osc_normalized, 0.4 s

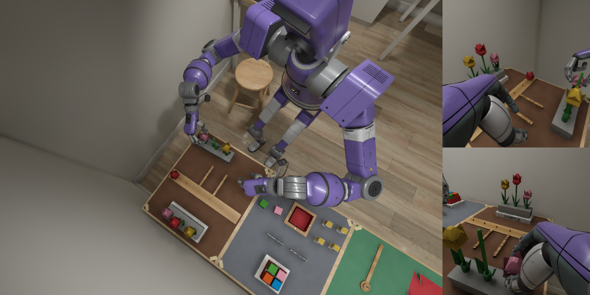R 454 -143 115, -14 47 -87, 95 32 2, 26, tips 14 24 125, 23 65 125, 6 65 126, -10 43 57. L 446 124 167, -18 -47 -87, -93 36 0, 18, tips 15 -24 125, 15 -70 126, 7 -44 75, -10 -41 66. Base. Camera 601 190 998, -19 -26 -95, -74 67 -4

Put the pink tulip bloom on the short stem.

[0.000, 0.000, -0.006, 0.000, 0.000, 0.000, 0.39, 0.001, -0.065, 0.010, 0.002, 0.021, 0.005, 0.000, 0.038, 0.013, 0.000, 0.000, 0.000, 0.000, 0.000, 0.000, 0.000, 0.000, 0.000, 0.62, 0.000, 0.000, 0.000, 0.000, 0.000, 0.000, 0.000, 0.000, 0.000, 0.000, 0.000, 0.000, 0.000, 0.000, 0.000]
